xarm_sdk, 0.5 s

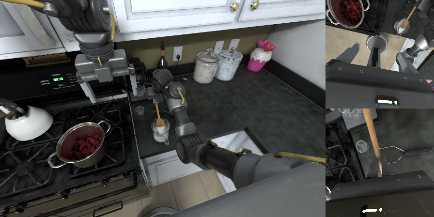R 664 -141 1077, 36 7 -93, -4 -99 -9, 11. L 456 31 1349, 0 0 -100, 0 -100 0, 110. Camera 126 -22 1619, 64 -19 -74, -28 -96 0
right.set_servo_cartesian([663.8, -140.6, 1077.1, -174.3, -20.6, -4.5])
right.set_gripper_position(82)
left.set_servo_cartesian([456.1, 31.2, 1349.1, -180.0, 0.0, 0.0])
left.set_gripper_position(850)

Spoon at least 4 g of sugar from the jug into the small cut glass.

right.set_servo_cartesian([678.8, -142.3, 1072.6, -185.5, -10.4, -5.1])
right.set_gripper_position(2)
left.set_servo_cartesian([456.3, 31.4, 1349.1, -180.0, 0.0, 0.0])
